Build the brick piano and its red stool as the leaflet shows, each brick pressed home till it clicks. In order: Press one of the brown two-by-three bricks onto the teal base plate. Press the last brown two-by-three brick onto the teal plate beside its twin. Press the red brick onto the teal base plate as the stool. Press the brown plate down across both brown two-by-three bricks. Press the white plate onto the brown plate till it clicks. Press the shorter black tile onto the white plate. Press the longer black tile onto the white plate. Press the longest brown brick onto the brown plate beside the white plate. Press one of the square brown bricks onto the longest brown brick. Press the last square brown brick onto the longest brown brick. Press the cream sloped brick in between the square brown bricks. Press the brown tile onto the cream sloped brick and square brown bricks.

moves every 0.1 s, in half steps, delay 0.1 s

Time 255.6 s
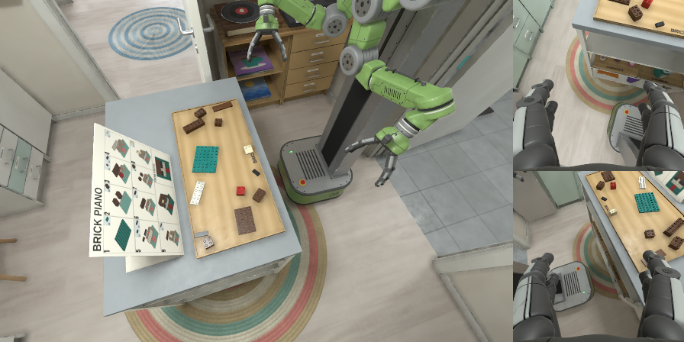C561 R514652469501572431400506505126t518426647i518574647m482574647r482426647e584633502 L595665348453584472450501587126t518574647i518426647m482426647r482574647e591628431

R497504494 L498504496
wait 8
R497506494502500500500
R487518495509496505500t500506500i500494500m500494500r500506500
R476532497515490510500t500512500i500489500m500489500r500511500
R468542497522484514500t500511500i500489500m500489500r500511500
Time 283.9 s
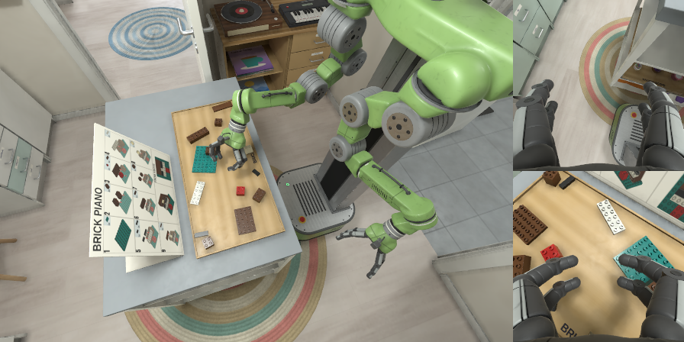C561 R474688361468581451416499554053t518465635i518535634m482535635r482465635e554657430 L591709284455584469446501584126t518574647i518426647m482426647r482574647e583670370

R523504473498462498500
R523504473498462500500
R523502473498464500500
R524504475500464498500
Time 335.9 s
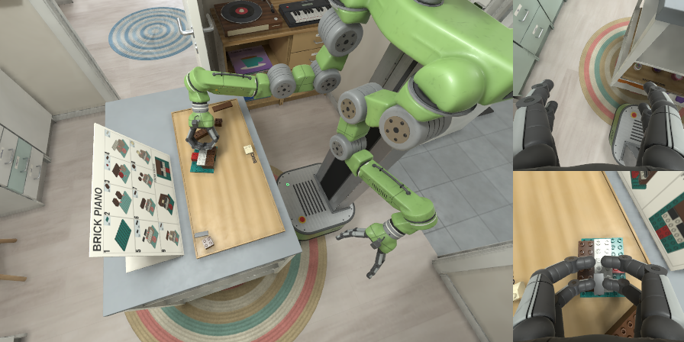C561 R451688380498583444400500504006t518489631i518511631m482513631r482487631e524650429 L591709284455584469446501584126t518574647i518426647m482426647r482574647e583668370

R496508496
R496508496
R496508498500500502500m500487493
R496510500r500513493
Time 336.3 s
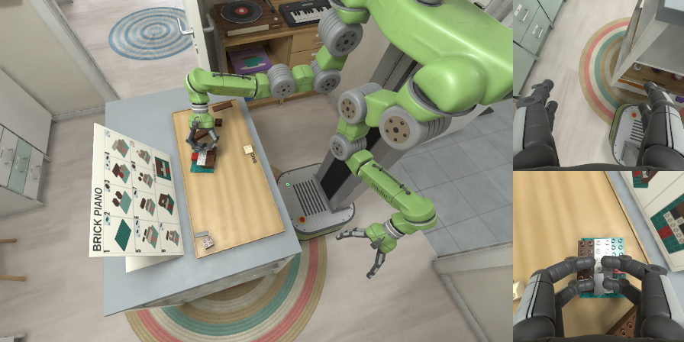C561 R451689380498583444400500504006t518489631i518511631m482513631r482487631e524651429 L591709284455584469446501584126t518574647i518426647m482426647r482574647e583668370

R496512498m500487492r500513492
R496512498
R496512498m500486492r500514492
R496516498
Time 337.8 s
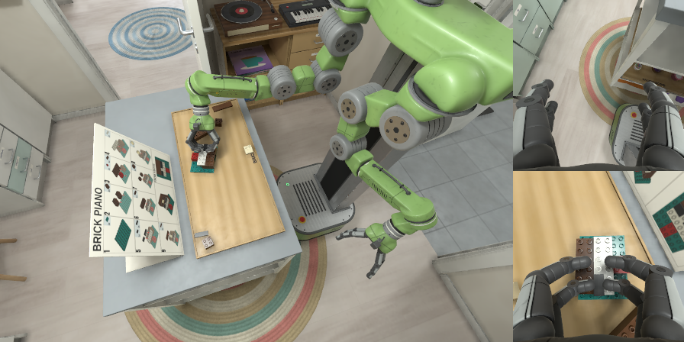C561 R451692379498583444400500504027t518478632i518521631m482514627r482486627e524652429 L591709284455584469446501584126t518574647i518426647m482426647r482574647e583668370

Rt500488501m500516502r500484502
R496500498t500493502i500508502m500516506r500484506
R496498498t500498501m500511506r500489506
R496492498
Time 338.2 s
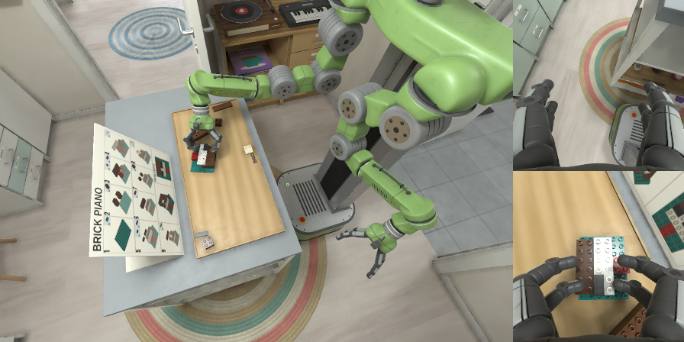C561 R451691380497583444400499504051t518466633i518533633m482530630r482470630e524651429 L591709284454584469446501584126t518574647i518426647m482426647r482574647e583668370

R496484498m500503502r500497502
R495478494t500504498i500497498m500498498r500502498
R494484479500510500500t500509497i500492497m500492497r500508497
R490494461500522498500t500504499i500496499m500496499r500504499
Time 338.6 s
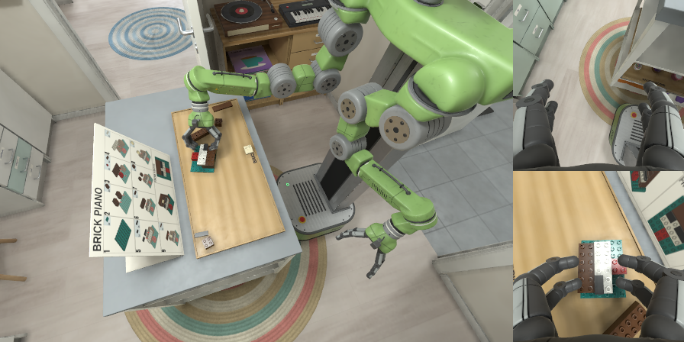C561 R451686378496583444400499507045t518470631i518531632m482530631r482470631e524649428 L591709284455584469446501584126t518574647i518426647m482426647r482574647e583668370

R489498449500530498500t500503498i500494498m500494498r500506498
R488498443500534500500t500505500i500498500m500498500r500502500
R488500443498536502500i500494500m500495500r500505500
R488500445498536502500t500501500i500497499m500497499r500502499
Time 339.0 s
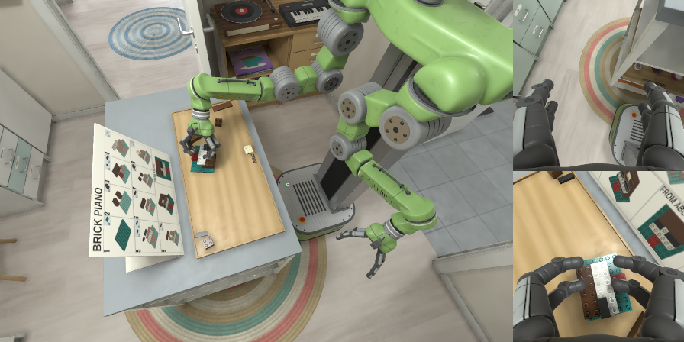C561 R449685366482583447405500531034t518476631i518526631m482526631r482474631e527651424 L591709284455584469446501584126t518574647i518426647m482426647r482574647e583668370

R486498445500538500500t500505497i500488495m500488495r500512495
R486498445500538500500t500499500i500498500m500498500r500502500
R488500445500536502500t500501500i500497500m500497500r500503500
R488500445500536502500t500506498i500490497m500490497r500510497
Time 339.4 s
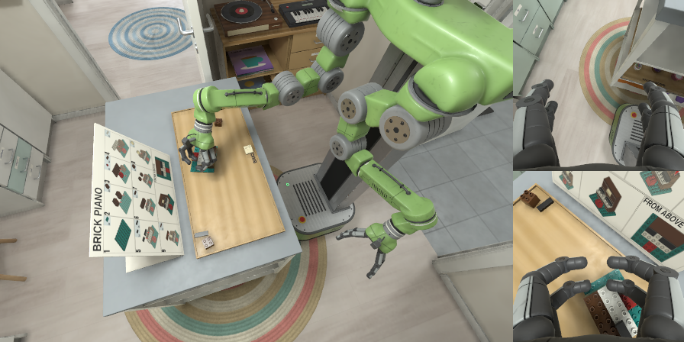C561 R446684355468583454417500556026t518477630i518520629m482520629r482480629e529650418 L591709284455584469446501584126t518574647i518426647m482426647r482574647e583668370

R488498445498538502500t500501501i500502501m500502501r500498501
R490500445498538500500
R490498445500536500500
R488498447500536502500
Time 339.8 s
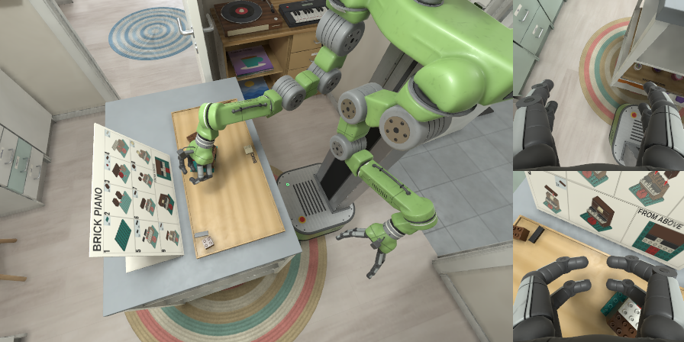C561 R445683343456583464436500577026t518479631i518521630m482520630r482479630e529648410 L591709284455584469446501584126t518574647i518426647m482426647r482574647e583668370

R488498447500536502500t500499500
R490500447500536500500
R490500447500536500500
R491500449500536502500
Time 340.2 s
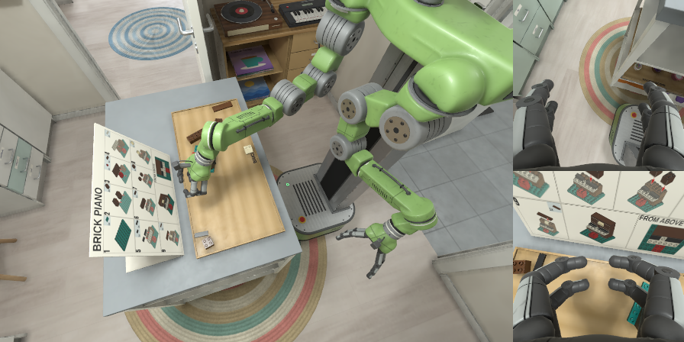C561 R443682332448582478460499592028t518478631i518522630m482521630r482478630e526642398 L591709284455584469446501584126t518574647i518426647m482426647r482574647e583668370

R491498455498530502500
R492500461498524500500
R493502469500516500500
R493500475
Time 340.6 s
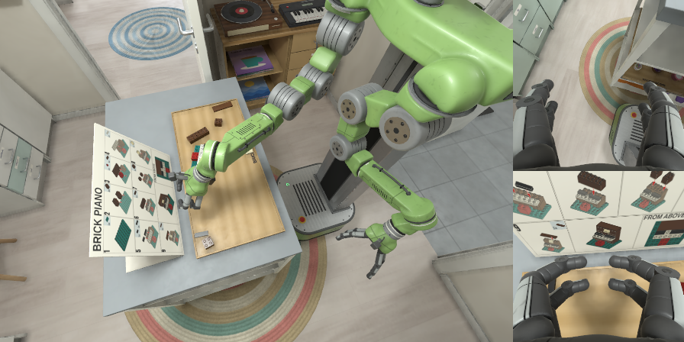C561 R442681324444582488478499598028t518478631i518522630m482521630r482478630e524636389 L591709284455584469446501584126t518574647i518426647m482426647r482574647e582668370

R494502484500502500500
hold
hold
hold
B500504500
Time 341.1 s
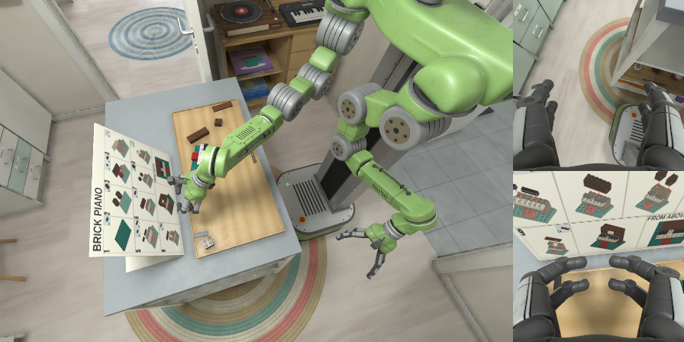C561 R442680322444582489479499598028t518478631i518522630m482521630r482478630e523635387 L591709284454584469446501584126t518574647i518426647m482426647r482574647e583668370

B501515500
B502529500
B502540500
B502545500
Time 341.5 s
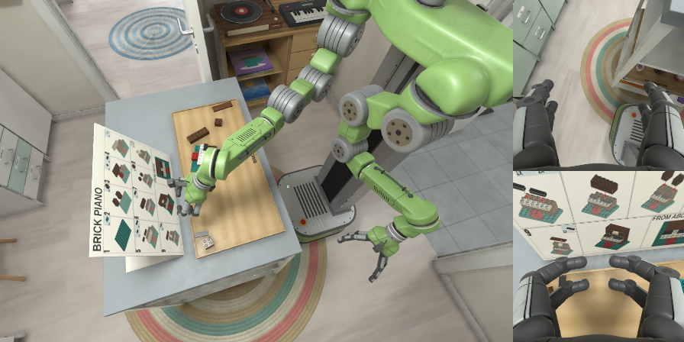C561 R443680316444582488479500598028t518478631i518522630m482521630r482478630e526635376 L593708277455583469446502584126t518574647i518426647m482426647r482574647e585668359

B502542501
B502532501
B501516500
hold
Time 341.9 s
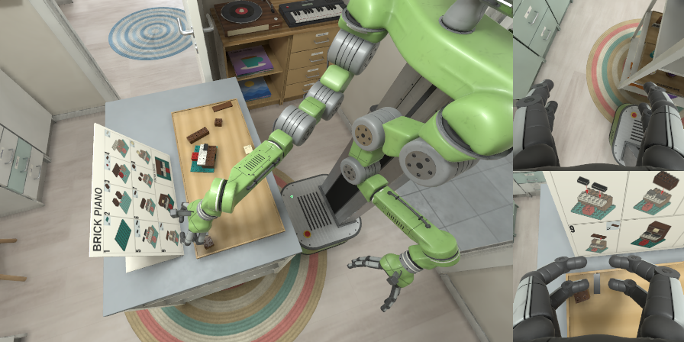C561 R448681296444582489479498598028t518478631i518522630m482521630r482478630e529635363 L598710258454584470446500584126t518574647i518426647m482426647r482574647e588668346

hold
hold
hold
hold
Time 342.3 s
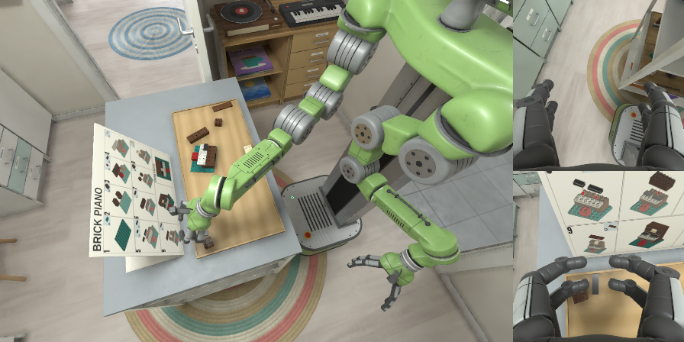C561 R447680300444582488479500598028t518478631i518522630m482521630r482478630e529635363 L597708261455583469446502584126t518574647i518426647m482426647r482574647e588668346

hold
hold
hold
hold
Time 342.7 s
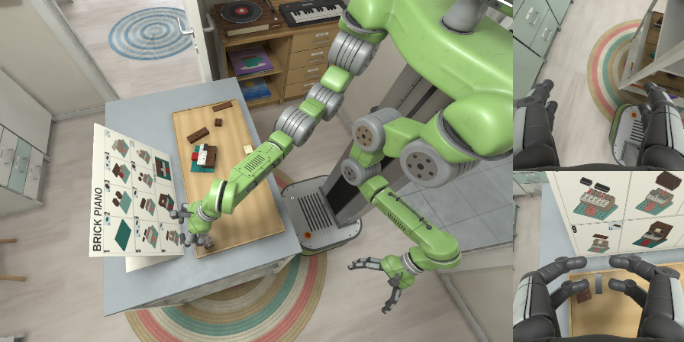C561 R448680298444582489479499598028t518478631i518522630m482521630r482478630e529635363 L597709259455584469446501584126t518574647i518426647m482426647r482574647e589668346

R494506499
R496522496e515522509 Le491496489
R495542494e515538509 Le491494491
R494558497
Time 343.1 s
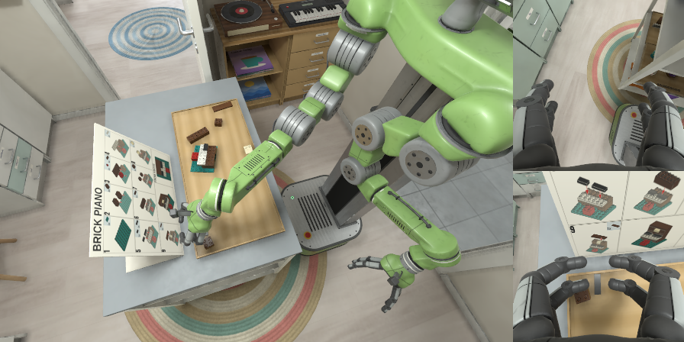C561 R448683298444582489479499598028t518478631i518522630m482521630r482478630e529638363 L597709260455584469446501584126t518574647i518426647m482426647r482574647e589668346

R492560497498502500500
R492552499
R494536497
R496520496
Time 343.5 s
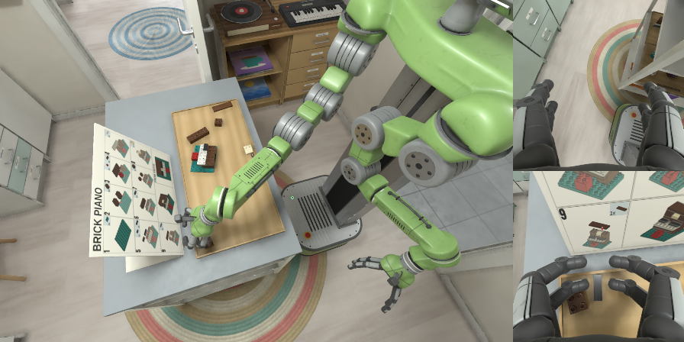C561 R447694298444582489480500598028t518478631i518522630m482521630r482478630e529642363 L597709260455584469446501584126t518574647i518426647m482426647r482574647e589668346

hold
hold
hold
R493516495500498500500
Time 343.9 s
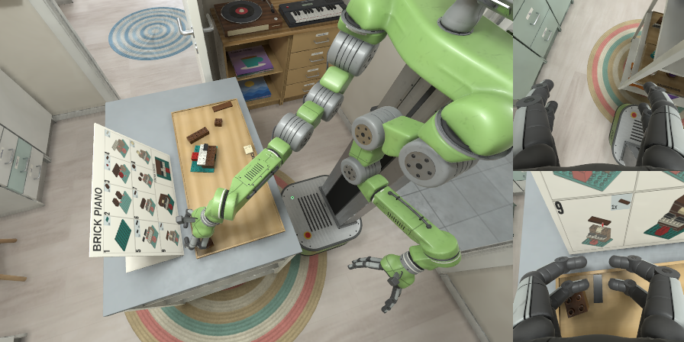C561 R447695298444582488480500598028t518478631i518522630m482521630r482478630e529643363 L597709260455584469446501584126t518574647i518426647m482426647r482574647e589668346

R495524492
R495526492500498498500
R495524494t500504500i500497500m500498500r500502500
R496520498t500509500i500492500m500492500r500508500
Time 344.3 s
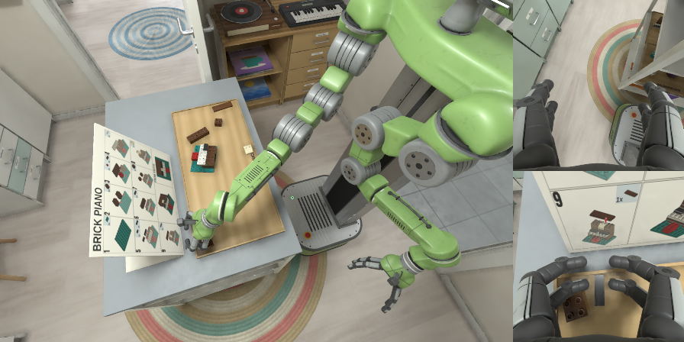C561 R447699297444582488479500598027t518479631i518521630m482521630r482479630e529643362 L597709260455584469446501584126t518574647i518426647m482426647r482574647e589668346

R496514498t500502499i500498499m500498499r500502499
R494510497t500505497i500491496m500491496r500509496
R494508497t500501500i500496500m500497500r500503500
Rt500502501m500497502r500503502
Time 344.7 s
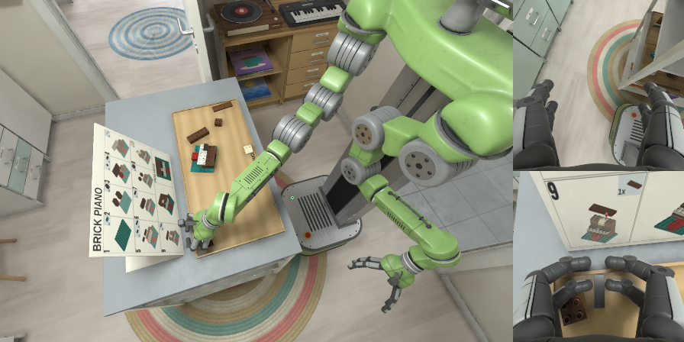C561 R447701297444582488478500598012t518485629i518513628m482514628r482486628e529644362 L597709260455584469446501584126t518574647i518426647m482426647r482574647e589668346

Rt500502501i500498502m500498502r500502502
Rt500503501m500497501r500503501
Rt500502499i500496498m500496498r500504498
Rt500507495i500488492m500487492r500513492
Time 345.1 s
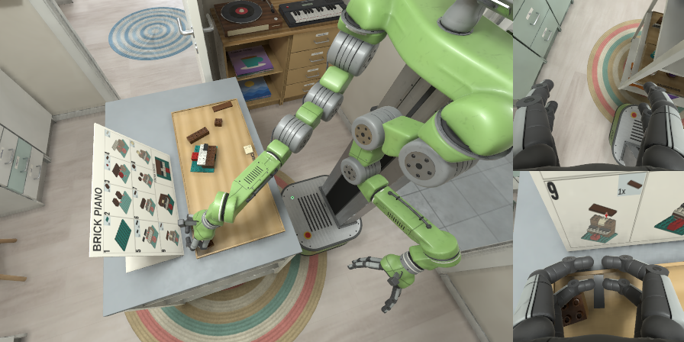C561 R447701297444582488478500598008t518488630i518511630m482513631r482487631e529644362 L597709260455584469446501584126t518574647i518426647m482426647r482574647e589668346

Rt500511491i500482487m500480486r500520486
R494498497t500509494i500486491m500481487r500519487
R496490496t500503498i500494497m500484490r500516490
R496482498t500499502i500499501m500490495r500510495
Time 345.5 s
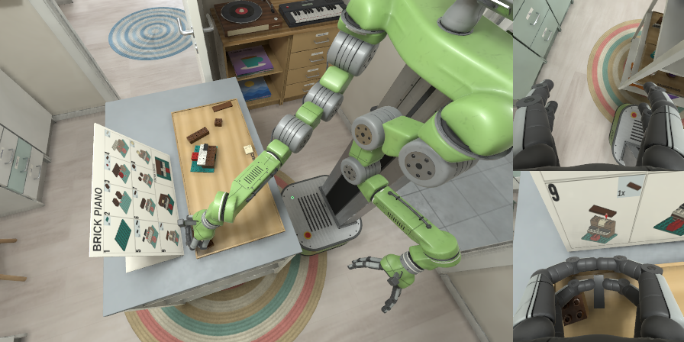C561 R447699297444582488478500598000t518492626i518504626m482513631r482487631e529644362 L597709260455584469446501584126t518574647i518426647m482426647r482574647e589668346

R496480498t500495503i500506503m500496498r500504498
R494482497t500497504i500508505m500498500r500502500
R494486497i500506504r500503500
Rm500497500
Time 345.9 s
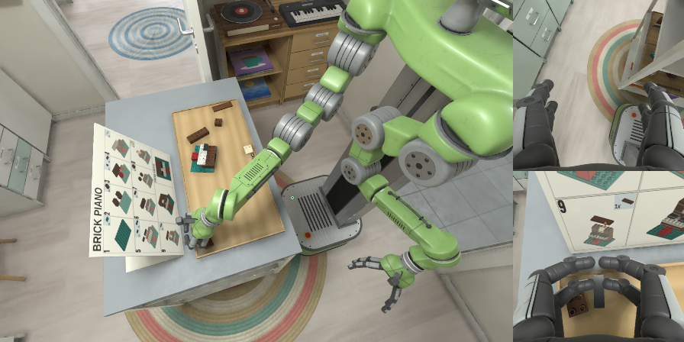C561 R447694297444582487478500598006t518488630i518510630m482513631r482487631e529642363 L597709260455584469446501584126t518574647i518426647m482426647r482574647e589668346

Rm500497499r500504499
Rm500496498
hold
R494504501m500495498r500504498
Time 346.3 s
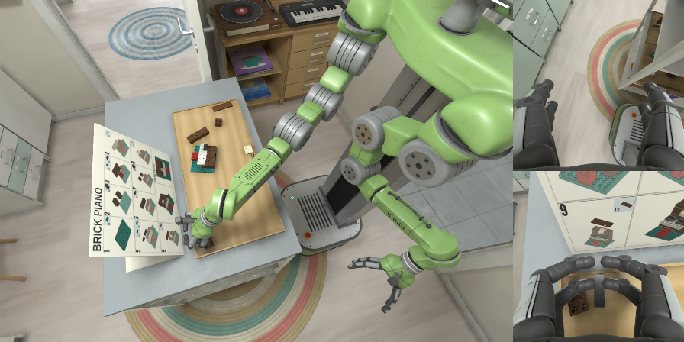C561 R447694297444582488478500598006t518489631i518511631m482513632r482487632e529642363 L597709260455584469446501584126t518574647i518426647m482426647r482574647e589668346

R495502513500494500500
R495500529500486500500m500495497r500505497
R495498545500476498500
R494496557500468498500m500494497r500506497
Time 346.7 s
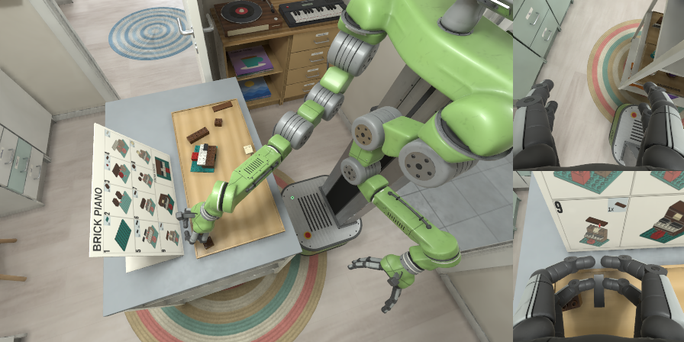C561 R447693302445582484471500596006t518489631i518511631m482513632r482487632e530644366 L597709260455584469446501584126t518574647i518426647m482426647r482574647e589668346

R494496561502464498500m500494496r500506496
R496496561502464498500
R496496563502462498500m500493496r500507496
R494496563502462498500r500507496
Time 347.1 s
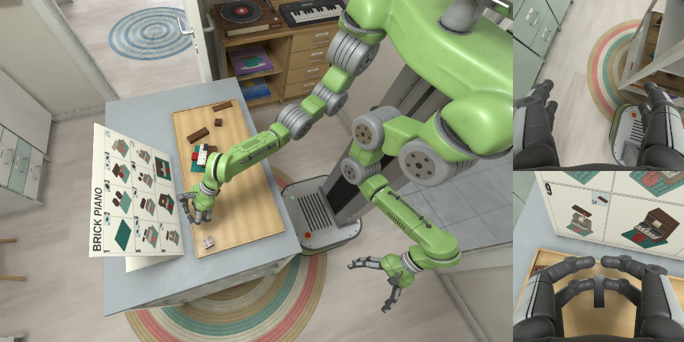C561 R448691315453583470447500584006t518489631i518511631m482513631r482487631e533650380 L597709260455584469446501584126t518574647i518426647m482426647r482574647e589668346

R494496563502462498500
R496496563502462498500m500492496r500508496
R496496563502464498500r500508495
R496496563502464498500m500492495
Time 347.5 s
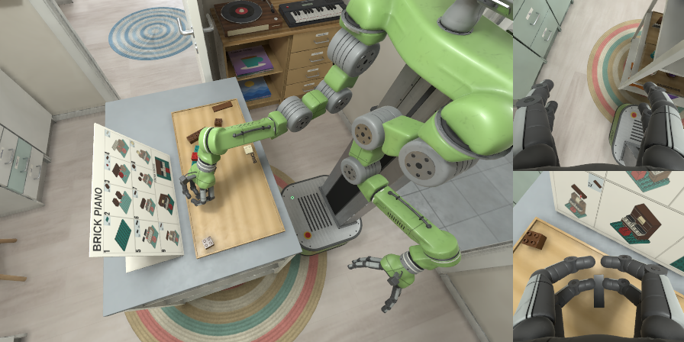C561 R448689329463583459425499566006t518489631i518511631m482513631r482487631e534653390 L597709260455584469446501584126t518574647i518426647m482426647r482574647e589668346

R496498563502462498500m500491495r500509495
R496496563504462498500
R499498564504462498500
R497498565502462498500m500490495r500510495
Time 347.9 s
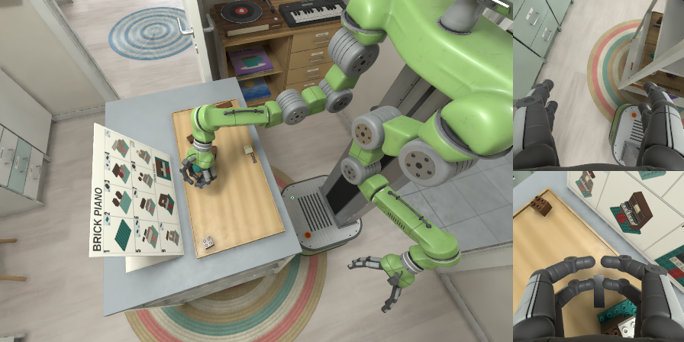C561 R449687345479584451408499538006t518489631i518511631m482513631r482487631e531651399 L597709260455584469446501584126t518574647i518426647m482426647r482574647e589668346

R497498565502464498500m500490494r500510494e493494531 Le491496491
R496498563504464498500
R497502553504468498500m500489494r500511494
R498506542502474498500
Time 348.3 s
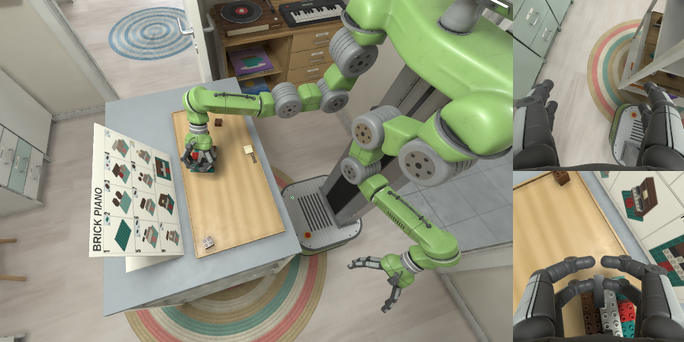C561 R450686359493585448401499513006t518489631i518511631m482513631r482487631e525649404 L597709260455584469446501584126t518574647i518426647m482426647r482574647e589668346

R497512530500484498500
R496514521502492500500m500488493r500512493
R495512509
hold
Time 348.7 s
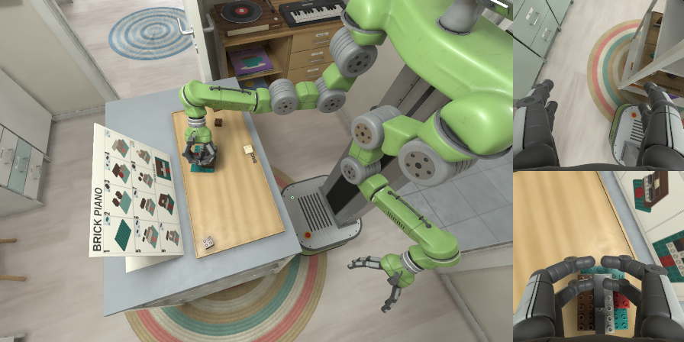C561 R451688364497586449400499504006t518489631i518511631m482513631r482487631e524648406 L597709260455584469446501584126t518574647i518426647m482426647r482574647e589668346

R496506496r500513493
Rm500487493
Rm500487492r500513492
hold
R496506500498500498500m500486492r500514492
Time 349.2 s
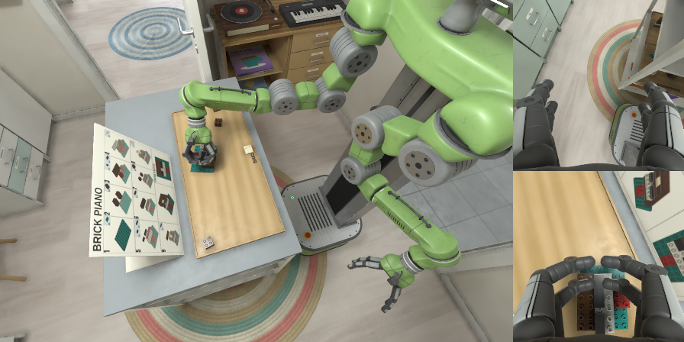C561 R451688364497586449400499504006t518489631i518511631m482513631r482487631e524648406 L597709260455584469446501584126t518574647i518426647m482426647r482574647e589668346

R496508500496500498500
R494510499496498498500r500514491
R494512499m500485491r500515491
R496512498500500500500
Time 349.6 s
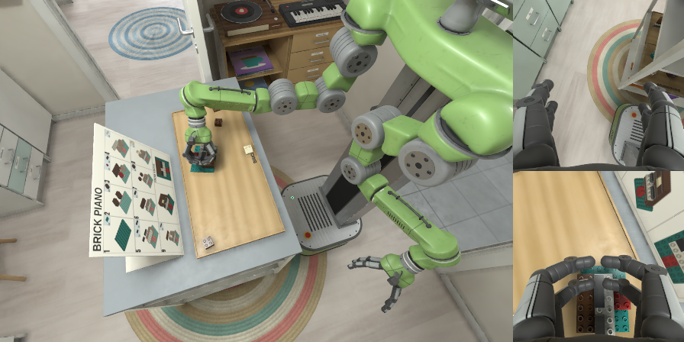C561 R451689364499584447400501504006t518489631i518511631m482513631r482487631e523649407 L597709260455584469446501584126t518574647i518426647m482426647r482574647e589668346

R496510498
R496510498
R496512498m500484490r500516490
R496514498
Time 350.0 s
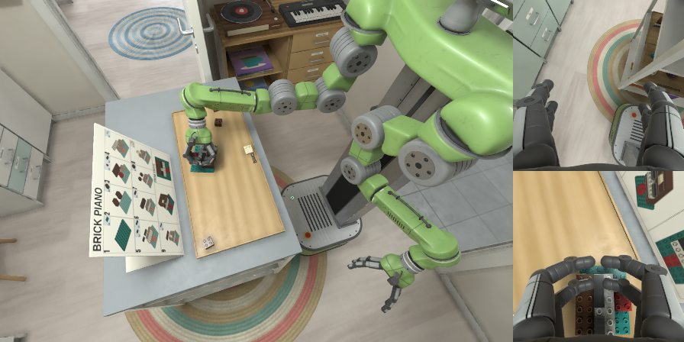C561 R451690364498585447400500504006t518489631i518511631m482513631r482487631e524649407 L597709260455584469446501584126t518574647i518426647m482426647r482574647e589668346

R496514498
R496516498r500517490
R496518498m500483490
R496520498
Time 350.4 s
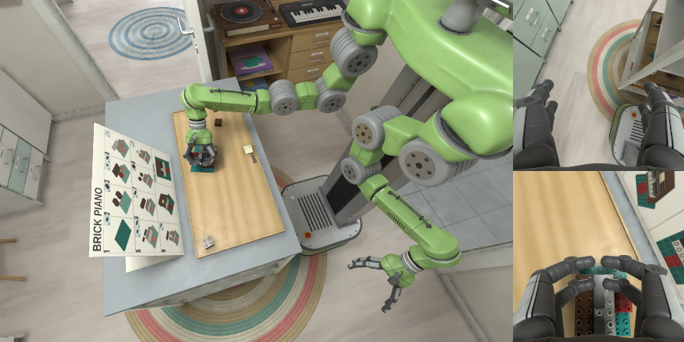C561 R451691364498585447400500504006t518489631i518511631m482513631r482487631e524650407 L597709260454584469446501584126t518574647i518426647m482426647r482574647e589668346

Rr500518489
R496520498m500482490
Rm500482489
hold
Rr500519489
Rm500481489
R496522500
R496526500r500520489
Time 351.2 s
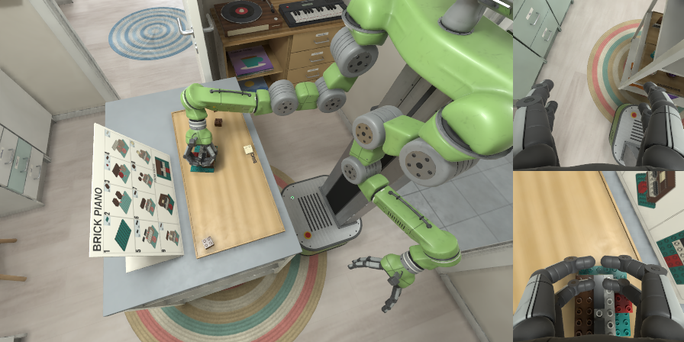C561 R451691364498585447400500504006t518489631i518511631m482513631r482487631e524650407 L597709260454584469446501584126t518574647i518426647m482426647r482574647e589668346

R496528500r500520488
Rm500480489r500521488
hold
hold
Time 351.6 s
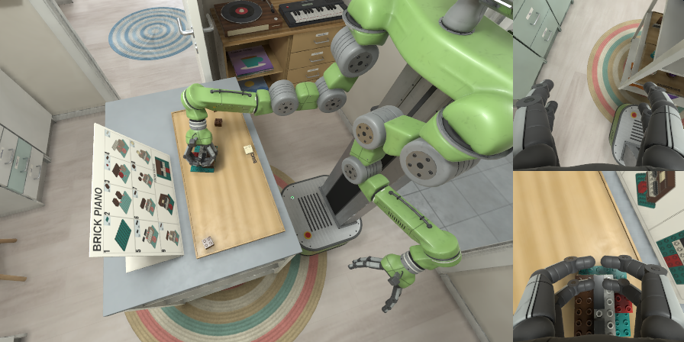C561 R450691364497585447400499504006t518489631i518511631m482513630r482486631e524650407 L598709260454584469446501584126t518574647i518426647m482426647r482574647e589668346

R496516500t500494500i500506500m500486491r500515490
R496504500t500488501i500512500m500493492r500509491
R496502498t500484500i500517500m500501493r500501492
Rt500484502i500518503m500508498r500493497
R498498500t500489502m500512501r500489501
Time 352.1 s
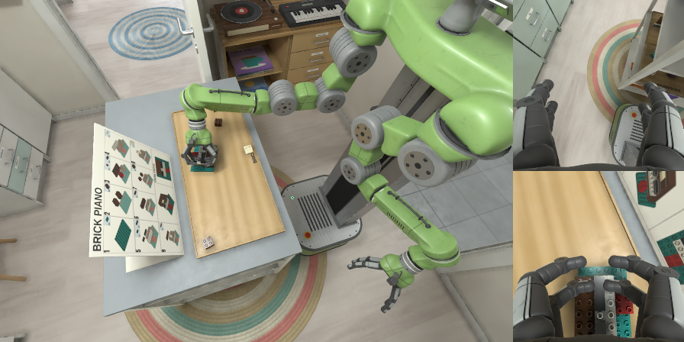C561 R450691364498585447400500504038t518472632i518527631m482515626r482486625e524650407 L597709260455584469446501584126t518574647i518426647m482426647r482574647e589668346

R498496500m500515505r500484506
R496490498m500514505r500485506
R496484498i500501500
R500480500498500500500t500496505i500506507m500511510r500489510
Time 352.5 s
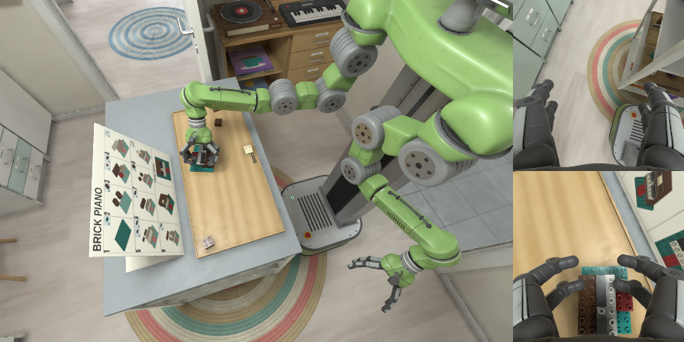C561 R451688364498585447400500504051t518466633i518533633m482531632r482469632e524648407 L597709260455584469446501584126t518574647i518426647m482426647r482574647e589668346

R511480505t500489513i500511513m500513515r500487514
R530482513496500500500m500510512
R544492520i500505506m500505506r500494506
R542500520498500498500t500496502
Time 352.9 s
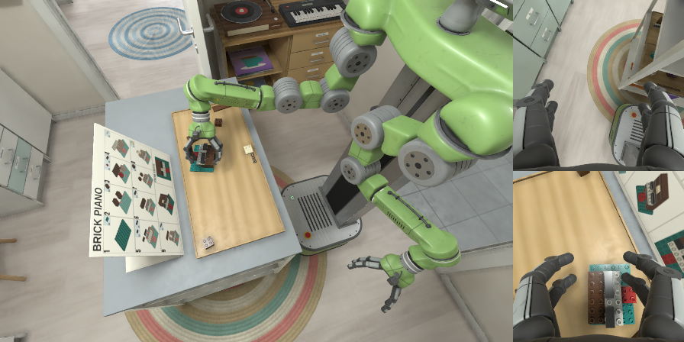C561 R457684367497583445400499504073t518456646i518545646m482545646r482455646e531648409 L597709260455584469446501584126t518574647i518426647m482426647r482574647e589668346

R531506513t500499500
R515508507
hold
hold
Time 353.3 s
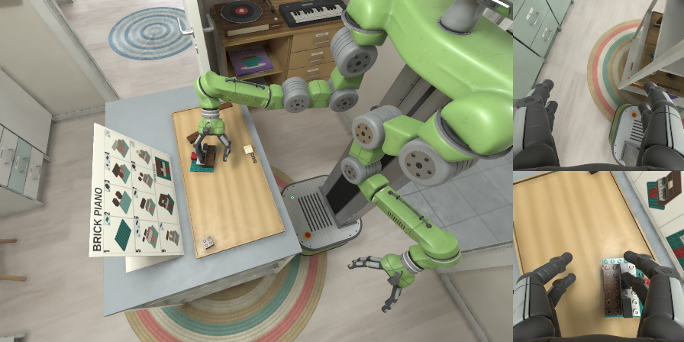C561 R462684369498583444400500504074t518455647i518545646m482545646r482455646e535649410 L597709260455584469446501584126t518574647i518426647m482426647r482574647e589668346

hold
R494510499498500500500
R492516499
R492520501
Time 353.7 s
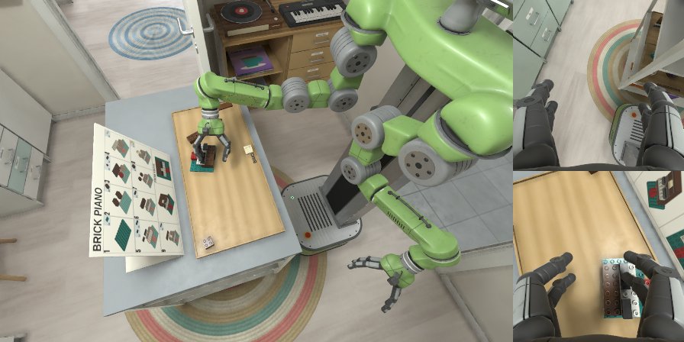C561 R462685369498583444400500504074t518455647i518545646m482545646r482455646e535649410 L597709260455584469446501584126t518574647i518426647m482426647r482574647e589668346

R494520501
R496520498
R498522498
R498528498m500501501
